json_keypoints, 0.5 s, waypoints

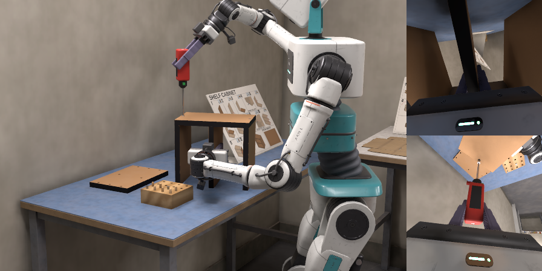R 519 -143 414, 67 21 -71, -29 96 1, 42. L 383 -146 125, -17 -99 2, 99 -17 0, 18. Base. Camera 299 1928 605, 6 -98 -21, -100 -6 0
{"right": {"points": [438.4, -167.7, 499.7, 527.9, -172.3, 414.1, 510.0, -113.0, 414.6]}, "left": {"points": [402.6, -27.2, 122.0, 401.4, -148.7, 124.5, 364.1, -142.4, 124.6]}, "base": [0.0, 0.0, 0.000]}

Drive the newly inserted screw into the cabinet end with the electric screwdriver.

{"right": {"points": [438.2, -166.4, 495.6, 526.8, -168.6, 410.6, 512.8, -118.3, 410.7]}, "left": {"points": [403.2, -27.2, 124.5, 393.7, -147.2, 124.2, 374.0, -144.0, 124.4]}, "base": [0.1, 0.0, 0.000]}
